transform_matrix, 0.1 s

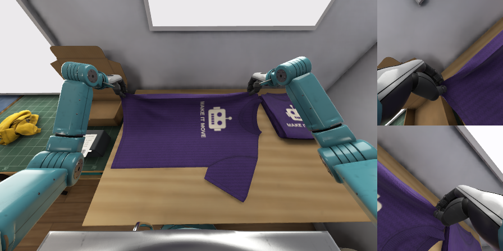R 664 -301 154, 13 0 -99, 99 1 13, 0, tips 18 44 121, 21 59 125, 5 58 124. L 658 315 148, 13 0 -99, -99 0 -13, 0, tips 17 -43 122, 21 -58 125, 4 -56 124. Base. Head 0 52. Camera 167 0 537, 62 0 -79, 0 -100 0
right matrix: -0.008 0.992 0.128 0.664 1.000 0.008 -0.002 -0.301 -0.003 0.128 -0.992 0.154; gripper: 0.000; thumb: 0.018 0.044 0.121; index: 0.021 0.059 0.125; middle: 0.005 0.058 0.124
left matrix: 0.004 -0.992 0.129 0.658 -1.000 -0.005 -0.001 0.315 0.002 -0.129 -0.992 0.148; gripper: 0.000; thumb: 0.017 -0.043 0.122; index: 0.021 -0.058 0.125; middle: 0.004 -0.056 0.124
base: 0.000 0.000 0.000
head: 0.000 0.908

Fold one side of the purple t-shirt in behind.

right matrix: -0.008 0.979 0.206 0.665 1.000 0.008 -0.002 -0.301 -0.004 0.206 -0.979 0.185; thumb: 0.020 0.073 0.104; index: 0.020 0.034 0.113; middle: 0.005 0.047 0.119
left matrix: 0.004 -0.978 0.207 0.658 -1.000 -0.005 -0.001 0.315 0.002 -0.207 -0.978 0.179; thumb: 0.020 -0.073 0.104; index: 0.020 -0.032 0.112; middle: 0.005 -0.045 0.118
